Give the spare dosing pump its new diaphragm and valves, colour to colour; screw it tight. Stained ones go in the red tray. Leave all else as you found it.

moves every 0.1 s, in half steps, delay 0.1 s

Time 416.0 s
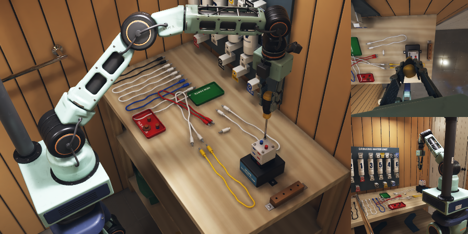C545 R551719483500600500570500428028e463646477

R498492501499412498500
R500500500500392500500
R500500500500390500500
R499500498502390499500
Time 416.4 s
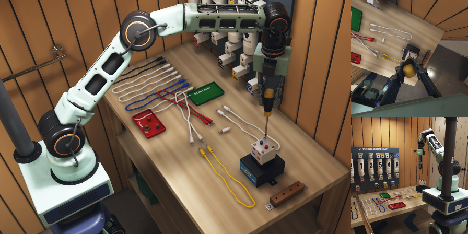C545 R551718483500600500599500485028e463644474

R497500499500390500500
R500498500500390500500
R500498500500392500500
R500500500500388500500
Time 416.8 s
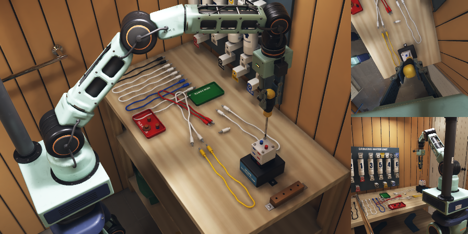C545 R550717483500600500578500563028e463642469

R500500500500390500500
R502500499500390500500
R500500500500388500500
R499500498502390499500
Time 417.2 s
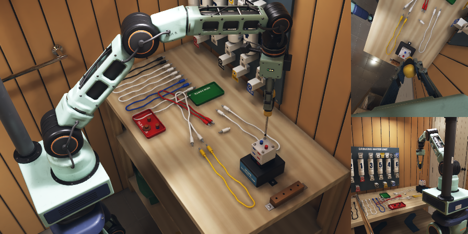C545 R550718483500600500515500599028e464642466

R500498500502390499500
R500498500500388500500
R500500500499390498500
R500500500499390498500
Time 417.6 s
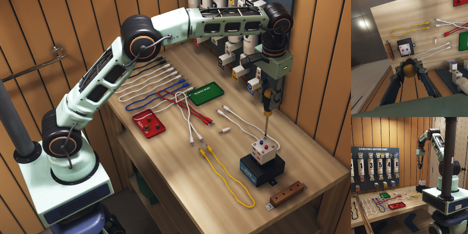C545 R550717483500600500429500570028e465641461

R500498500500390500500
R500500500500390500500
R500502500500390500500
R500500500500390500500
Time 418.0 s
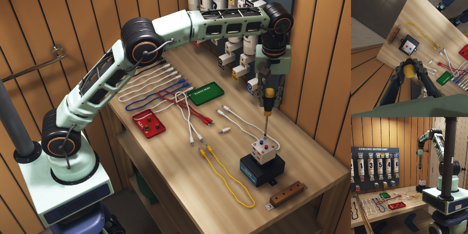C545 R551718483500600500400500495028e466642458

R500500500500398500500
R501500502500436500500
hold
hold
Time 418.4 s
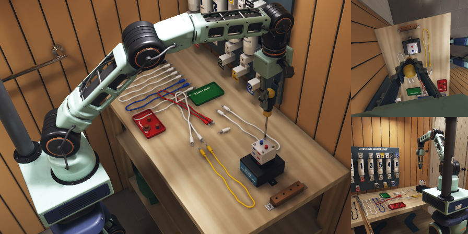C545 R551718483500600500421500439028e467642455

hold
R499502498
R499506498
R500512500
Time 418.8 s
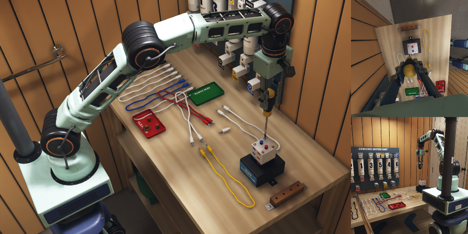C545 R551718483500600500420500439028e467642455

R498516501500506500500
R498512501500544500500
R500506500500588500500
R501506502500608500500
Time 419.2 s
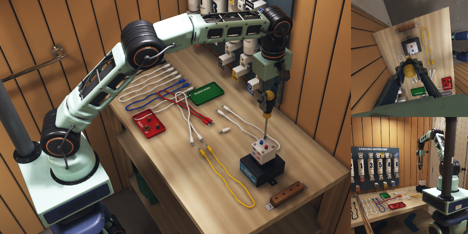C545 R550720483500600500405501468028e466642457

R501506502500612500500
R501506502500612500500
R503506501500612500500
R503506501500610500500
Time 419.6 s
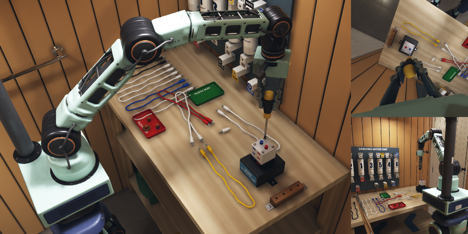C545 R550720483500600500413500550028e465642461

R501506502500610500500
R501506502500614500500
R503506501500614500500
R503506501500612500500
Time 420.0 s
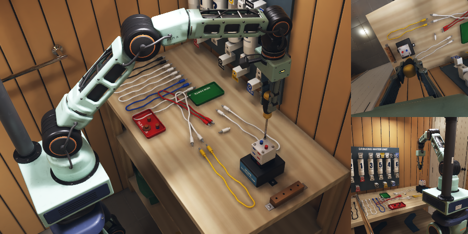C545 R550720483500600500479500598028e465642465

R503506501500612500500
R501506502500610500500
R501506502499610498500
R501506502499612498500
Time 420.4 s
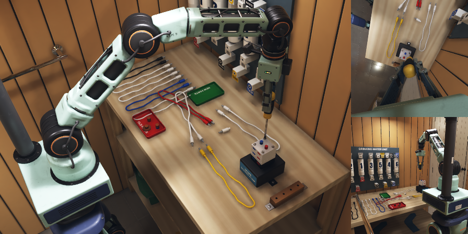C545 R550720483500600500558500582028e464643469

R503506501500612500500e494506527
R503506501500612500500
R503506501500612500500
R503506501500612500500
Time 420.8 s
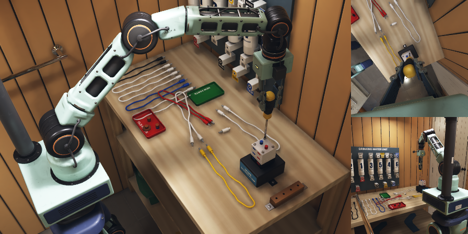C545 R550720483500600501599500511028e463644473

R503506501500610500500
R501506502498612501500
R501506502497604499500
R501506502499566498500
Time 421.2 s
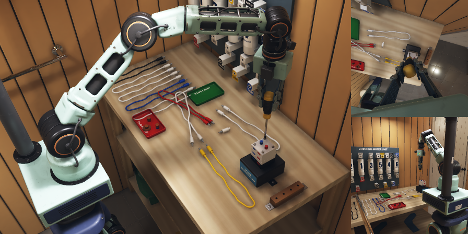C545 R550720483500600500577500436028e463645477

R502506499500524500500
hold
hold
R501494502
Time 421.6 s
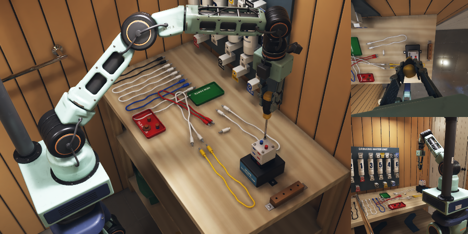C545 R550720483500600501569501428028e463646478

R501486502499492498500
R500484500499454498500
R497492499500412500500
R500498500500394500500
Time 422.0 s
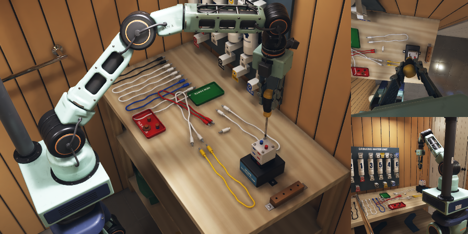C545 R550718483500600500590500456028e462644476

R500500500500392500500
R499500498500392500500
R499500498502390499500
R500498500502388499500
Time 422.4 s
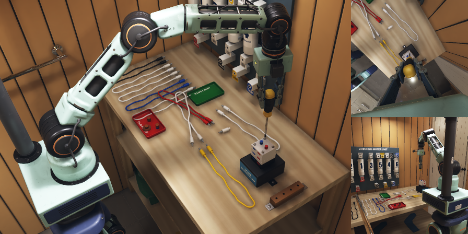C545 R550718483500600500597500526028e463643473

R500498500499388498500
R500500500499390498500
R500500500500390500500
R500500500500388500500
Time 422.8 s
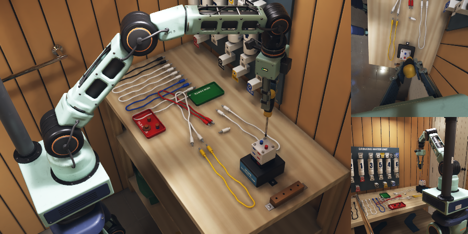C545 R550718483500600500546500589028e463642469

R499500498500388500500
R499500498500390500500
R500498500500392500500
R500498500500390500500
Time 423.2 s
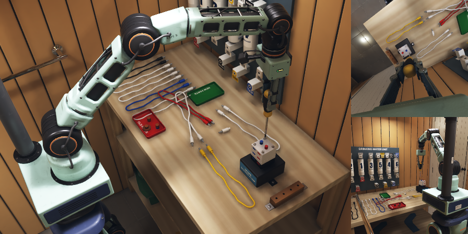C545 R550718483500600500455500589028e464642464

R500500500499388498500
R500500500499388498500
R500500500500392500500
R501500502500392500500
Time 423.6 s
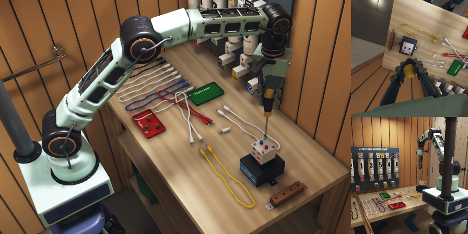C545 R550718483501600500403501525028e465641460

R501502502500390500500
R500502500500390500500
R500504500500398500500
R500510500500434500500
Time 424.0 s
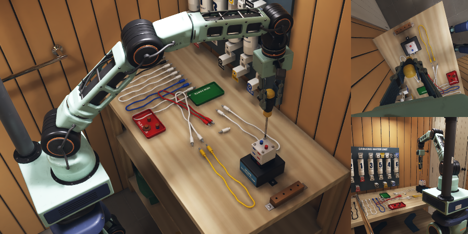C545 R551718483500600500415500447028e466642456

R500516500500484500500
R499512503502544499500
R500508500500590500500
R501508502500606500500
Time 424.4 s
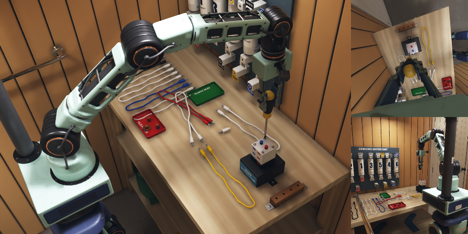C545 R550720483501600501405501469028e466642457

R501508502501612502500
R501508502500614500500
R501506502500612500500
R503506501500612500500
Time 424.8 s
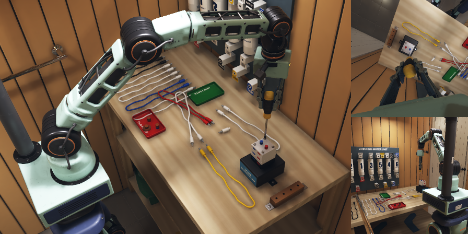C545 R550720483500600500413500549028e465642461

R503506501500612500500
R503506501500612500500
R503506501500614500500
R503506501500612500500e494502527
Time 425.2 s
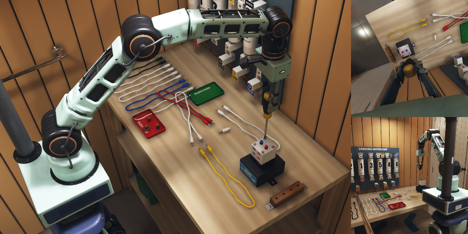C545 R550720483500600500478500597028e465642465

R503506501500614500500
R501506502499612498500
R501506502499612498500
R503506501500612500500
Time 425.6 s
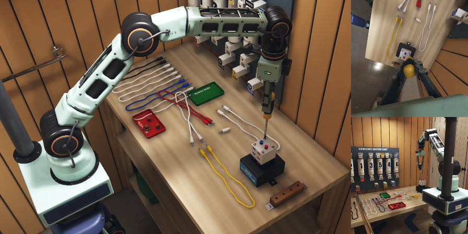C545 R550720483500600500558500581028e463643470

R503506501500612500500
R503506501500612500500
R503506501500612500500
R503506501500614500500
